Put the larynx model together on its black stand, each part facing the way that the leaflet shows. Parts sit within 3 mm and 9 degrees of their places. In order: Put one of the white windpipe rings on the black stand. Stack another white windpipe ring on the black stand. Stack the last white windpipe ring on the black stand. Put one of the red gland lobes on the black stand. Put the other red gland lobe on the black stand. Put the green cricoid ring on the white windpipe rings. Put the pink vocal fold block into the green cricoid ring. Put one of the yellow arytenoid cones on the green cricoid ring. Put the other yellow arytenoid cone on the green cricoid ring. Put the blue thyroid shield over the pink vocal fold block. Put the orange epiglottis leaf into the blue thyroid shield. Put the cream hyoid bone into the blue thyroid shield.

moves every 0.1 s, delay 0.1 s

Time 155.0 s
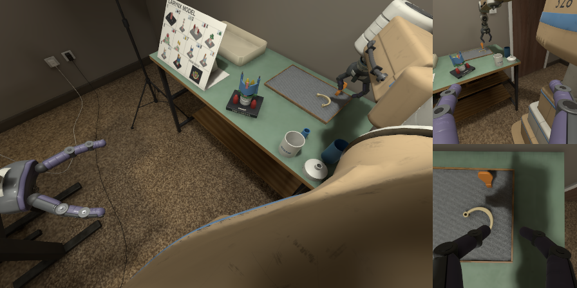C557 R638625396526594522565500424042t500471645i500529647e586543340 L443582285592528529529504404126t500575646i500426647e381575211

R500498498 B516475500
B524463500
B527457500
B526457500
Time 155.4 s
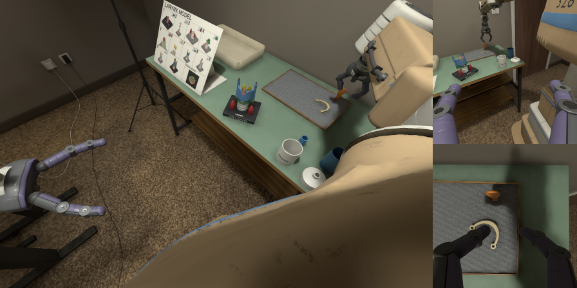C557 R638624397526594522565500424042t500471645i500529647e586544338 L443582286592527529529504404126t500575646i500426647e380575210

B522465500
B514478500
hold
hold
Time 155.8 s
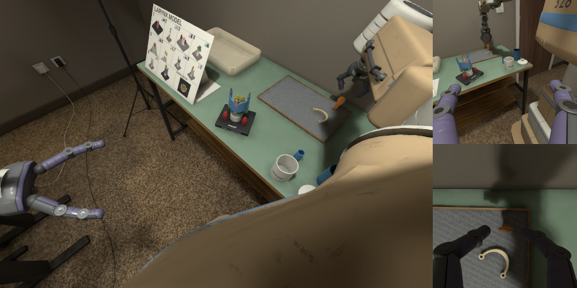C558 R637625395526594522565500424042t500471645i500529647e584543338 L442582284591528529529504404126t500575646i500426647e380575209

hold
hold
hold
hold
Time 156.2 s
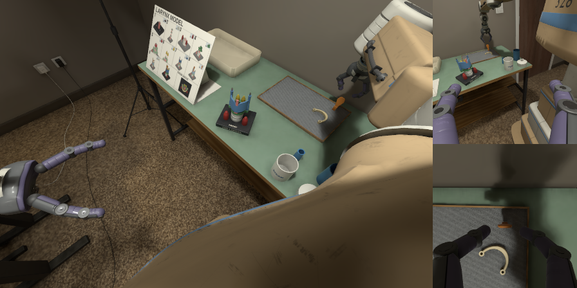C557 R638624396526594522565500424042t500471645i500529647e586543340 L443582285592528529529504404126t500575646i500426647e381575212

hold
hold
hold
hold
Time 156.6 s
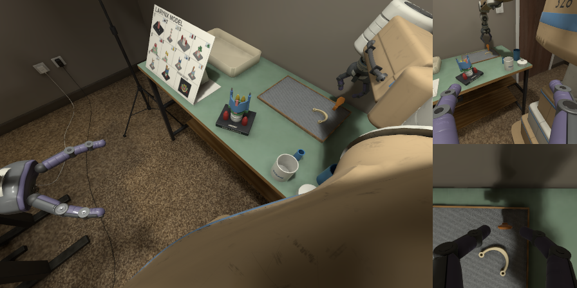C557 R638625396526594522565500424042t500471645i500529647e586543340 L443582285592528529529504404126t500575646i500426647e381575211

R500507498
R501515498
R501520498
R500519498500499500500
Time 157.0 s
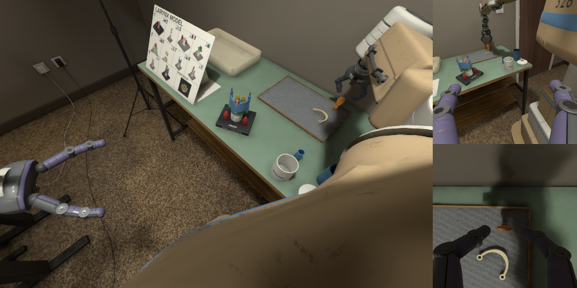C557 R638629396526594522565500424042t500471645i500529647e588546339 L443582285592528529529504404126t500575646i500426647e381575211

R500516498
R500513498
R499507498
R499501498
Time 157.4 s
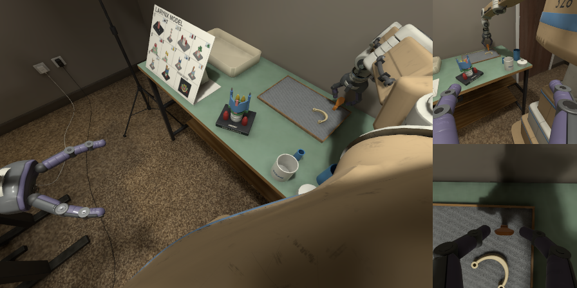C557 R638636396526594522566500425042t500471645i500529647e594552335 L443582285592528529529504404126t500575646i500426647e381575211

hold
hold
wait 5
Rt500504501i500495500
hold
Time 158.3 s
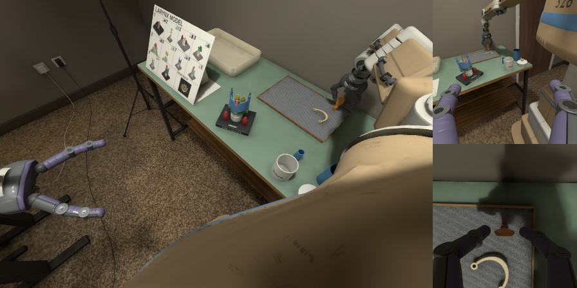C557 R638637396526594522566500425042t500471645i500529647e595552334 L443582285592528529529504404126t500575646i500426647e381575211

Ri500495500
Rt500505500i500495500
Rt500506500i500495500
Rt500506500i500495500
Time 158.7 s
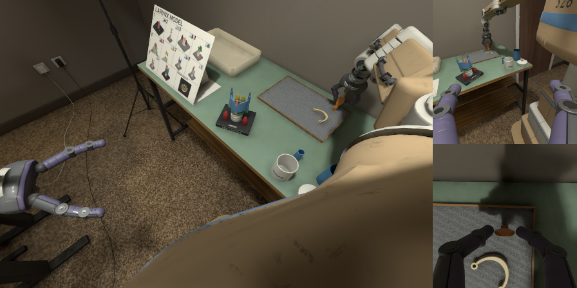C557 R638637396526594522566500425031t500476646i500523647e595552334 L443582285592528529529504404126t500575646i500426647e381575211

Rt500503500i500498500
Rt500505498i500492497
Rt500509496i500484494
Rt500513495i500479492
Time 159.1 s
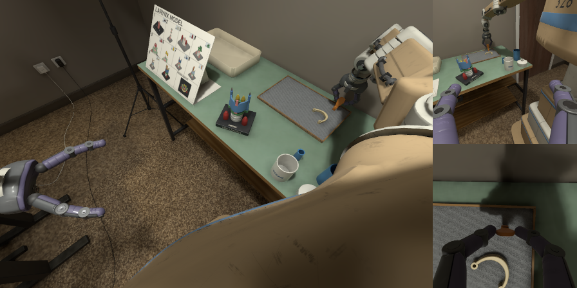C557 R638637396526594522566500425026t500479646i500522647e595552334 L443582285592528529529504404126t500575646i500426647e381575211

R499491497t500513495
R498478497t500513495
R488471500500499500500
R471470504500497500500
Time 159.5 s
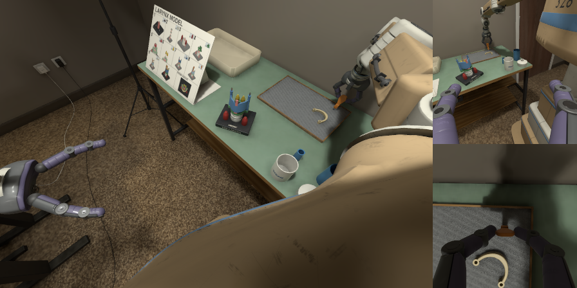C557 R638632396526594522566500425024t500480646i500520646e592550336 L443582285592528529529504404126t500575646i500426647e381575211

R456474508500495500500
R450477510500494499500
R448479510500494499500
R449481510500494500500
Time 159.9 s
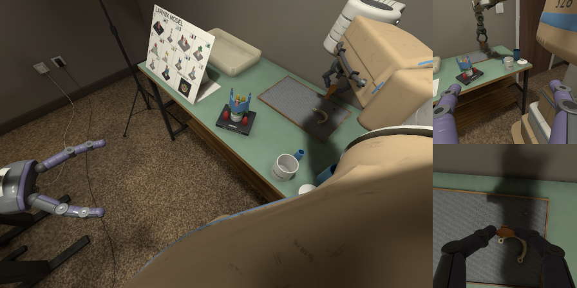C557 R620622400524594525571500430024t500480646i500520646e571543344 L443582285592528529529504404126t500575646i500426647e381575211

R448481510500494500500
R448481510499494500500
R447481510499494500500
R447481509500493500500
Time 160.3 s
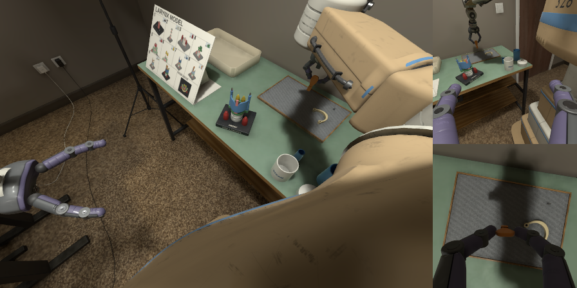C557 R599615406522594527577500437024t500480646i500520646e554539345 L443582285592528529529504404126t500575646i500426647e381575211

R448481506500494500500
R447481504500494500500
R446482501500494500500
R446482498500494500500
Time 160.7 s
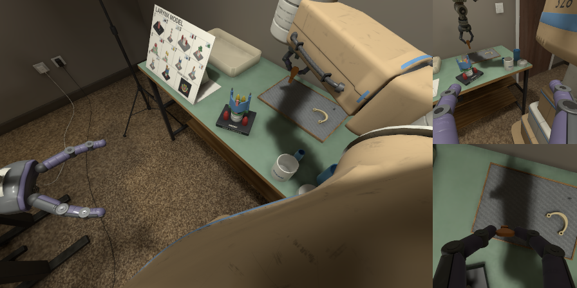C557 R577608409520594529583500444024t500480646i500520646e540534342 L443582285592528529529504404126t500575646i500426647e381575211

R447482497500494501500
R447483496499494501500
R446483496499494500500
R446482496500494500500
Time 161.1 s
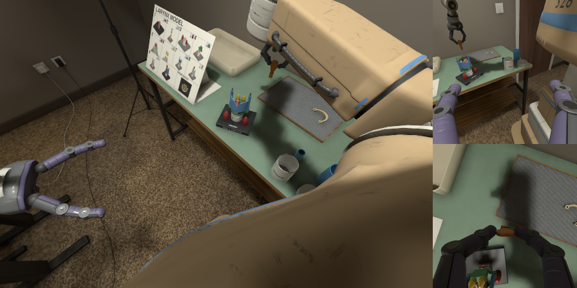C557 R554601408517594530587500451024t500480646i500520646e527530337 L443582285592528529529504404126t500575646i500426647e382575211

R447483496500494500500
R448483496500494500500
R453484496500495501500
R460486497500496501500
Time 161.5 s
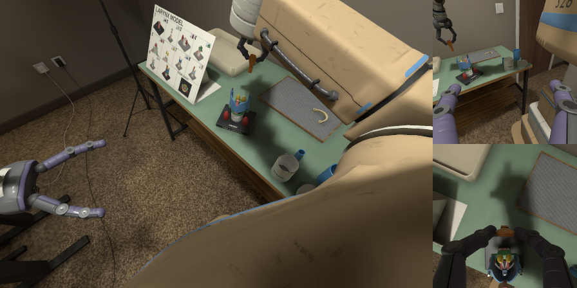C557 R532594407515594531591499459024t500480646i500520646e520526332 L443582285592527529529504404126t500575646i500426647e382575211

R475491497500497500500
R489495498
hold
R502499498500500501500
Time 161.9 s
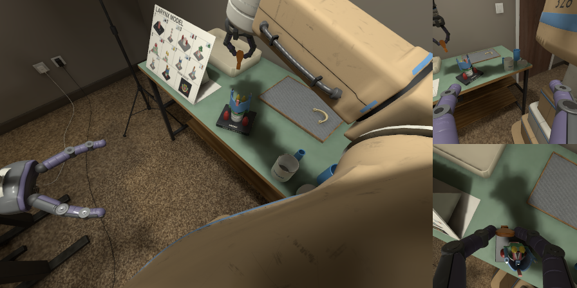C557 R523591407514594532592499462024t500480646i500520646e519523331 L443582285592527529529504404126t500575646i500426647e382575211

hold
hold
B497502500
B486509500
